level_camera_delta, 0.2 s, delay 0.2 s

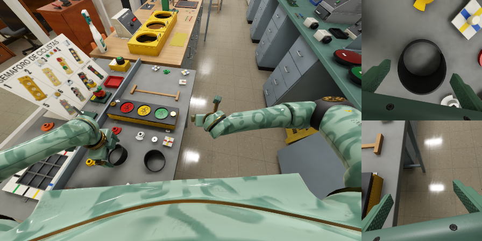R 115 491 327, -2 76 65, 100 1 1, 107. L -300 532 166, 0 100 -1, -6 1 100, 106. Base. Camera 590, 0 85 53, 100 0 0

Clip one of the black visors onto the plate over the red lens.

R500500500500500500500 L500535501501501500500 B500500500
